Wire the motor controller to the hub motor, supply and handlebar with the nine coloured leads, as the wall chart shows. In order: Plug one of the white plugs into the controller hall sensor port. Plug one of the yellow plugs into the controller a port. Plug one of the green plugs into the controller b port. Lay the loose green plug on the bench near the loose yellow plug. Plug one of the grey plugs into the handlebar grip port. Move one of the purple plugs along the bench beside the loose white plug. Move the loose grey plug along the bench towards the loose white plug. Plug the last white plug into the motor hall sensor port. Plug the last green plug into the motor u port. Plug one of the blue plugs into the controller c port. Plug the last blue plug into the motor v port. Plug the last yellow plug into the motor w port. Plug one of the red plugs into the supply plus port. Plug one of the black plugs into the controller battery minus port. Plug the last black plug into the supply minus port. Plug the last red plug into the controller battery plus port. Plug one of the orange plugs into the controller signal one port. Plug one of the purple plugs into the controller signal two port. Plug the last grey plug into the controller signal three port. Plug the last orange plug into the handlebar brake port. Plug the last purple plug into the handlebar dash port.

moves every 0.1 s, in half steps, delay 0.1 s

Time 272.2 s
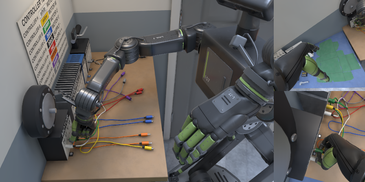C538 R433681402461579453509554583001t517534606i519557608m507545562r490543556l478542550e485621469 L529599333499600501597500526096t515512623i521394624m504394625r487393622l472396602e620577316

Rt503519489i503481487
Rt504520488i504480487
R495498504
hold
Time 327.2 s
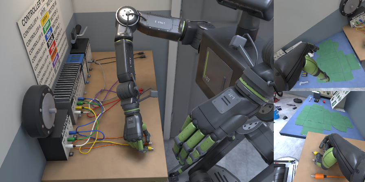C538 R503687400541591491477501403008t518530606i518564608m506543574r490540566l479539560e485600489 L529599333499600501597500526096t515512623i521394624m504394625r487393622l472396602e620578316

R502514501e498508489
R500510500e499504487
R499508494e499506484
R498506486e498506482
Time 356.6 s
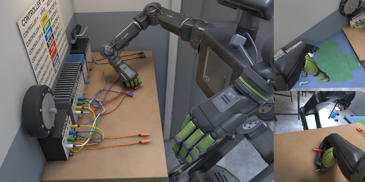C538 R489692508521595521571500430003t518534606i518559608m506544575r490540566l479539559e515617548 L529599333499600501597500526096t515512623i521394624m504394625r487393622l472396602e620578316

Rt501508496i502492495m500500497r500500497l500500497
R500500500t501512494i502489494m500500497r500500497
Ri501491495m500500497r500500497
Rt501512494i501489495m500500497r500500497l501501498
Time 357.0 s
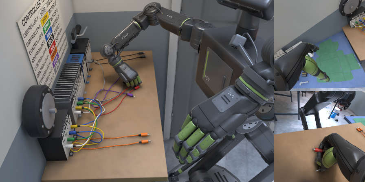C538 R489693508521595521571500430001t518534606i519558607m506544572r490540563l479539557e515617548 L529599333499600501597500526096t515512623i521394624m504394625r487393622l472396602e620578316

Rm500500497r500500497l501501498
Rm500500497r500500497l501501498
Rm500500497r500500497l500500498
hold
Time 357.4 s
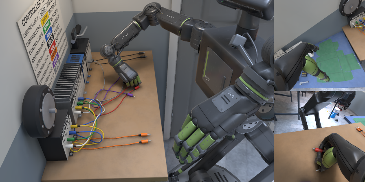C538 R489693508521596521571500430001t518535606i518557607m506544568r490540560l479541554e515617548 L529599333499600501597500526096t515512623i521394624m504394625r487393622l472396602e620578316

R500492500t502515492i503486492m500500497r500501498l500500498
R500472500500498500500t502519488i504482488m500500497l500501498
R498450499502490501500t502520488
R493438500505468506500t502521487i504481488m500501498r499501499
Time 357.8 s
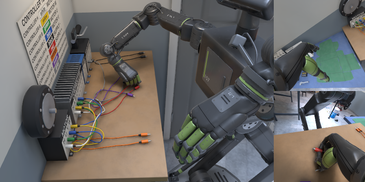C538 R489689508520596522572500431001t518535606i519557607m506544564r490541558l479541552e516615549 L529599333499600501597500526096t515512623i521394624m504394625r487393622l472396602e620578316

R484436501507450510500
R474444501508438513500
R466456503507434515500r500501499e473474476
R463468503506434516500
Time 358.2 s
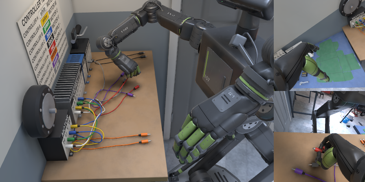C538 R484676508502595530592510463001t518535606i519557608m506545563r490541557l478541551e512611545 L529599333499600501597500526096t515512623i521394624m504394625r487393622l472396602e620578316

R459476505503434517500
R459484505500434517500
R459490505498434516500
R459496505496432517500
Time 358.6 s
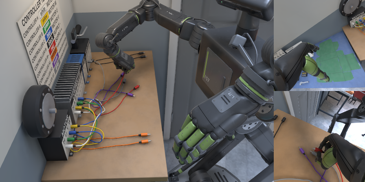C538 R474672509475593526597522511001t518536606i519557608m506545563r490542556l478541551e510608544 L529599333499600501597500526096t515512623i521394624m504394625r487393622l472396602e620578316

R458498507494434515500
R458498507491434516500e522498518
R458498507490434515500e528498522
R455500508489434512500
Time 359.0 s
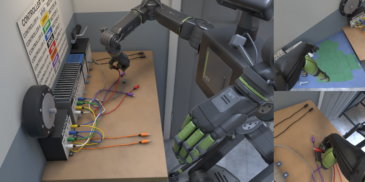C538 R464672510457590503577535554001t518536606i519557608m506545563r490542556l478541551e514608547 L529599333499600501597500526096t515512623i521394624m504394625r487393622l472396602e620578316

R453502508487434511500
R450504509486434510500
R445508508484434508500
R444518507484436506500
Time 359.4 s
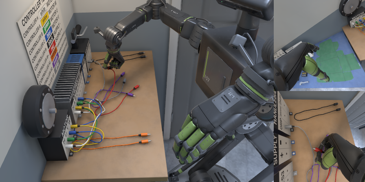C538 R453673510456586472539546580001t518536606i519557608m506545563r490542556l478541551e520611552 L529599333499600501597500526096t515512623i521394624m504394625r487393622l472396602e620578316

R449526506488446504500
R459532505490464503500
R473534503494480501500
R490520500497492500500
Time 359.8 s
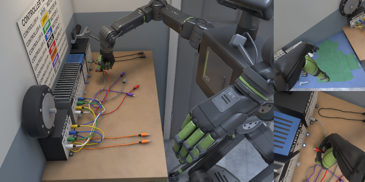C538 R443679511468581452510553584001t518535606i519557608m506545563r490542556l478541551e520613552 L529598333499600501597500526096t515512623i521394624m504394625r487393622l472396602e620578316

R498504499
hold
hold
hold
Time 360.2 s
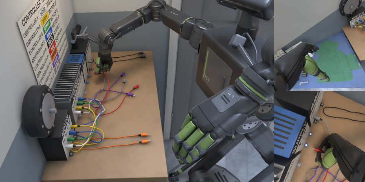C538 R443680511468581451508554584001t518535606i519557608m506545563r490542556l478541551e520613552 L529599333499600501597500526096t515512623i521394624m504394625r487393622l472396602e620578316

hold
hold
hold
hold
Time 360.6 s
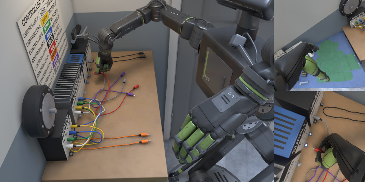C538 R443680511468581451508554584001t518535606i519557608m506545563r490542556l478541551e520613552 L529599333499600501597500526096t515512623i521394624m504394625r487393622l472396602e620578316

R500498500
R494498501500496500500
R490498503500494500500
R489498502500494497500
R489498502500494497500
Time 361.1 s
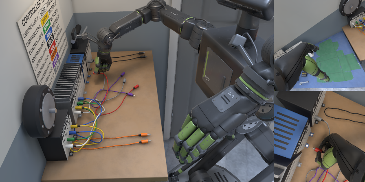C538 R441680511471581450506554584001t518535606i519557608m506545563r490542556l478541551e519613551 L529599333499600501597500526096t515512623i521394624m504394625r487393622l472396602e620578316

R489498502
R489498502
R490498500
R490498500
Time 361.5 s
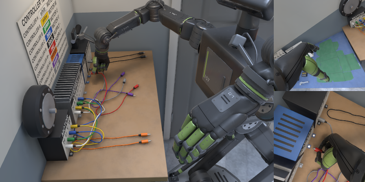C538 R438680512472581449505554584001t518535606i519557608m506545563r490542556l478541551e517613550 L529599333499600501597500526096t515512623i521394624m504394625r487393622l472396602e620578316

R490496500
R490496500e489494492
R490498500e489494492
R488498499e489496492
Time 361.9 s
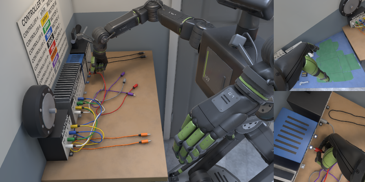C538 R436680512472581449505554584001t518535606i519557608m506545563r490542556l478541551e515612548 L529598333499600501597500526096t515512623i521394624m504394625r487393622l472396602e620577316

R490500500e490500493
R490498500e495496494
R493498500
R494496501
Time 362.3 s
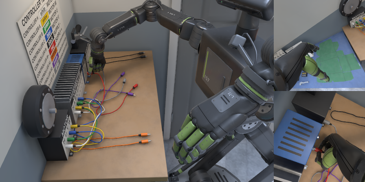C538 R434681512472581449505554584001t518535606i519557608m506545563r490542556l478541551e513611547 L528599333499600501597500526096t515512623i521394624m504394625r487393622l472396602e620578316

R496496499
R497498500501502498500
R497498500
R497498500498502499500
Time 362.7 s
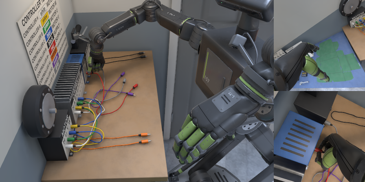C538 R433680512472582450506554584001t518535606i519557608m506545563r490542556l478541551e512611546 L529599333499600501597500526096t515512623i521394624m504394625r487393622l472396602e620578316

R497498500498502499500
R496498499
R494500501501502498500
hold
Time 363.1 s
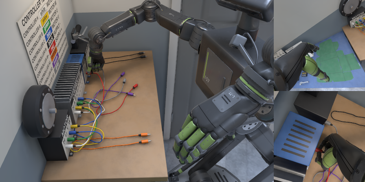C538 R432680512472582450507554584001t517535606i519557608m506545563r490542556l478541551e512611545 L529598333499600501597501526096t515512623i521394624m504394625r487393622l472396602e620578316

R494498501
hold
hold
hold
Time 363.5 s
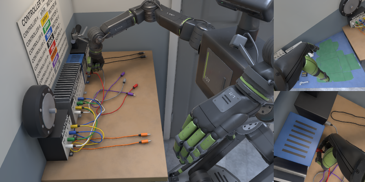C538 R432680512472582450508554584001t517536606i519557608m506545563r490542556l478541551e511611545 L529598333499600501597501526096t515512623i521394624m504394625r487393622l472396602e620578316

R493500500
R488500499
R488498499500502500500
R487498498500504497500
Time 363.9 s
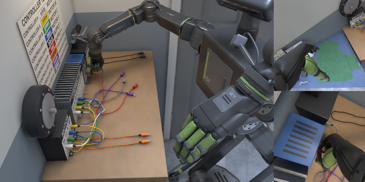C538 R432680512472582450508554584001t516536606i519558608m506545563r490542556l478541551e511611545 L529598333499600501597501526096t515512623i521394624m504394625r487393622l472396602e620578316

R484498498500506497500
R482498497500506497500
R482496497500504497500t506520487i504480486r500501499
R481496496500504497500
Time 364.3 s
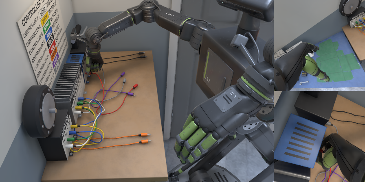C538 R431680512472583451513553583000t514536606i519558608m506545563r490542556l478541551e509611543 L529598333499600501597501526096t515512623i521394624m504394625r487393622l472396602e620578316

R481496496
R483498496501502498500
R481496496500502500500
hold
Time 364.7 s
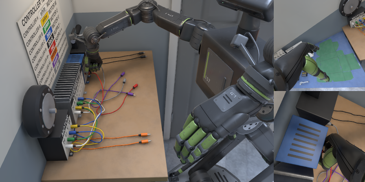C538 R430680511473584452516553583000t515536605i519558608m506545563r490543556l478541551e507610541 L529598333499600501597501526096t515512623i521394624m504394625r487393622l472396602e620578316

R485498497499498502500t505519488
R492498497499494504500
R498500499500490507500
R503500500500490507500
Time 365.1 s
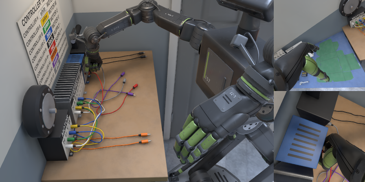C538 R430680511472583451512553584000t515536606i519557608m506545563r490543556l478541551e509611543 L529598333499600501597501526096t515512623i521394624m504394625r487393622l472396602e620578316

R503500500
hold
hold
Rt502511494i502489494
R501496498t499500500i500499500
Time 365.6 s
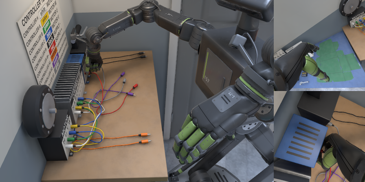C538 R430680512472582451510554584001t516536606i520557608m506545563r490543556l478541551e510611544 L529599333499600501597500526096t515512623i521394624m504394625r487393622l472396602e620578316

R507486505t500498500i500502500
R514472512t500496500i499504500
R533460516t500490500i499510499m500499503r500499502l500499502
R550456513t501492500i498509499m500499507r500497503l501497503
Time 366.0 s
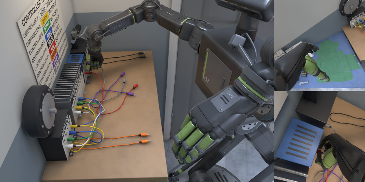C538 R433675514472582450509554584008t516530606i519563608m506545563r490543556l478541551e514610547 L528599333499600501597500526096t515512623i521394624m504394625r487393622l472396602e620578316

R562464502t501495501i498506500m500499508r500498506l500498505
R566476490t501499500m500500506r500499504l500499503
R556486486m500500505l500500502
R541494487r500500502l501500502
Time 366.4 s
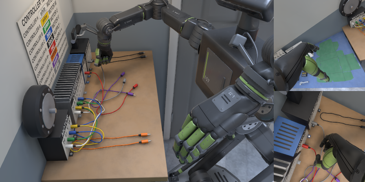C538 R446670513471582451509554584015t517526606i517569608m506544572r490540561l478539556e523612553 L529598333499600501597500526096t515512623i521394624m504394625r487393622l472396602e620578316

R521498491
Rr500500502
Rr500500502l500500502
Rr500500502
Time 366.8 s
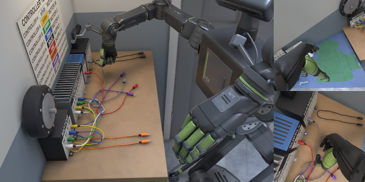C538 R449670512472582451509554584015t517526606i517569608m506544574r490540564l479539558e524612554 L529599333499600501597500526096t515512623i521394624m504394625r487393622l472396602e620578316

Rr500500502 B500499500
Rl500500501 B497492499
B494482499
B492478499
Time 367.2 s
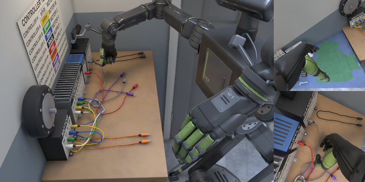C538 R449669514472583451510553584015t517526606i517569608m506544574r490540566l478539560e525612558 L529599335499600501597500526096t515512623i521394624m504394625r487393622l472396602e620578320

B494483499
hold
hold
hold
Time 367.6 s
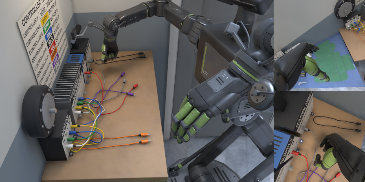C538 R450670522472582450510554583015t517526606i517569608m506544574r490540566l478539560e525612563 L529598343499600500597501525096t515512623i521394624m504394625r487393622l472396602e620578324

hold
hold
hold
hold
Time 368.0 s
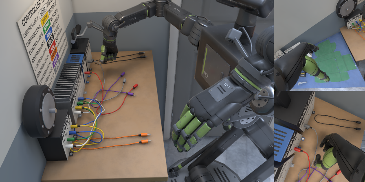C538 R450670520472582451510554584015t517526606i517569608m506544574r490540566l478539560e525612562 L529599341499600501597500525096t515512623i521394624m504394625r487393622l472396602e620578324

hold
hold
hold
R513498509502512501500t500505501i500495500
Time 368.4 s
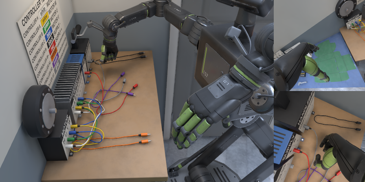C538 R450670520472582451510554584015t517526606i517569608m506544574r490540566l478539560e525612563 L529599342499600501597500525096t515512623i521394624m504394625r487393622l472396602e620578324

R525498523504526501500
R536498533506540502500t500504500i500495500
R541498536509552501500
R541498536510562500500i500499500
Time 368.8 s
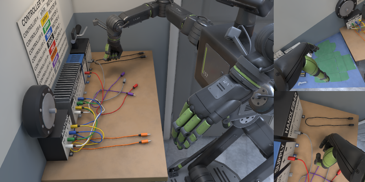C538 R456670527459584464533550580008t517530606i518563608m506544574r490540566l478539560e530614565 L529598342499600501597500525096t515512623i521394624m504394625r487393622l472396602e620578324

R539498535511564498500t501500499i501496498l501500499
R536500533510566497500t500501500i500499500l501500500
R534500529510568497500t500502499i500496499l500500499
R532498527509566494500t500500501i500502501l500500501
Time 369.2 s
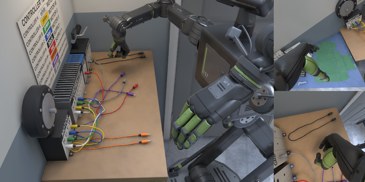C538 R464670535449586494568544558006t517532606i518561608m506544574r490540566l479539559e531615565 L529598342499600501597500525096t515512623i521394624m504394625r487393622l472396602e620578324

R531498529509566494500
R528498530507566493500
R528498527509566491500
R528498527507566490500
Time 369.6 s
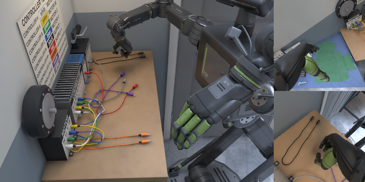C538 R471670543458588523590538520007t518531607i518563608m506544574r490540566l479539560e528614564 L529598342499600501597501525096t515512623i521394624m504394625r487393622l472396602e620578324

R528498527504566491500e495492494
R526498528504566491500
R526498528504566491500
R530500531502566490500
